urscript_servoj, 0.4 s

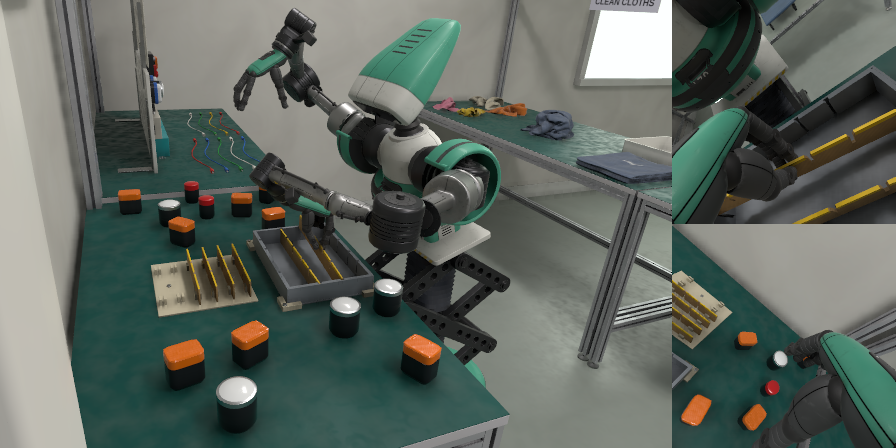R joints 154 61 -82 115 102 -103 56, 423 -196 337, 0 0 -100, 100 0 0, 96, tips 15 -12 123, 21 106 124, 4 106 125, -13 107 122, -28 104 102. L joints 107 31 -87 100 131 -109 -105, 381 74 60, -9 3 -100, 99 -5 -9, 0, tips 15 -40 124, 23 -53 126, 6 -54 125, -10 -42 56, -22 -42 51. Torso joints 123. Camera 864 1050 590, -43 -81 -40, -89 45 5
servoj([2.6880, 1.0586, -1.4348, 2.0153, 1.7758, -1.7918, 0.9856]) # right
rq_move(0) # right
set_thumb([0.015, -0.012, 0.123]) # right
set_index([0.021, 0.106, 0.124]) # right
set_middle([0.004, 0.106, 0.125]) # right
set_ring([-0.013, 0.107, 0.122]) # right
set_little([-0.028, 0.104, 0.102]) # right
servoj([1.8703, 0.5378, -1.5140, 1.7526, 2.2797, -1.9002, -1.8329]) # left
rq_move(255) # left
set_thumb([0.015, -0.040, 0.124]) # left
set_index([0.023, -0.053, 0.126]) # left
set_middle([0.006, -0.054, 0.125]) # left
set_ring([-0.010, -0.042, 0.056]) # left
set_little([-0.022, -0.042, 0.051]) # left
set_torso([0.123])

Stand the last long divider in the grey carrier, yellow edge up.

servoj([2.6826, 1.0611, -1.4385, 2.0197, 1.7729, -1.7868, 0.9864]) # right
servoj([1.8409, 0.5376, -1.5481, 1.7471, 2.2449, -1.8710, -1.8543]) # left
set_thumb([0.015, -0.039, 0.124]) # left
set_index([0.023, -0.054, 0.126]) # left
set_middle([0.006, -0.054, 0.124]) # left
set_ring([-0.010, -0.041, 0.056]) # left
set_little([-0.021, -0.041, 0.052]) # left
set_torso([0.125])
